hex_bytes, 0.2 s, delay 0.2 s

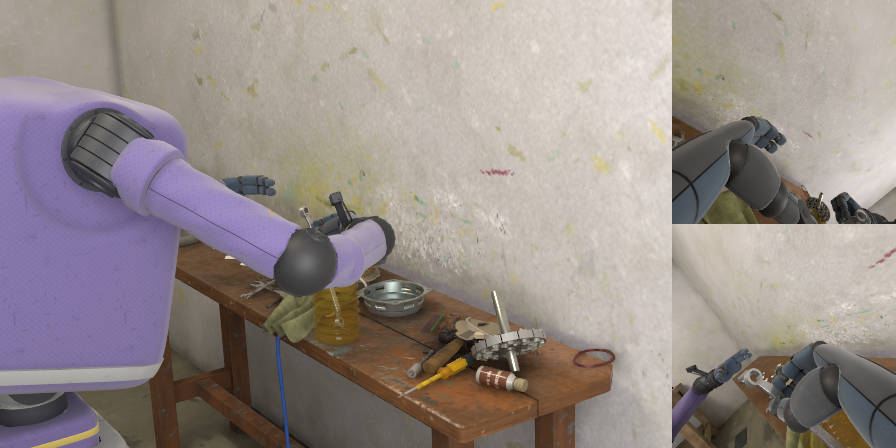R -66 544 1914, -82 28 50, 51 -2 86, 6, tips 17 28 105, 26 50 106, 7 50 106. L -204 521 2139, 59 -1 -81, -81 2 -59, 83, tips 17 11 104, 26 -92 107, 7 -92 107. Camera 1369, -1 27 96, 100 6 0

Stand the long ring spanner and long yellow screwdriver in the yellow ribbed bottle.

7A68018457E47A2800FFF800800800800800800800800800800800800800800800000800800800800800800800800800
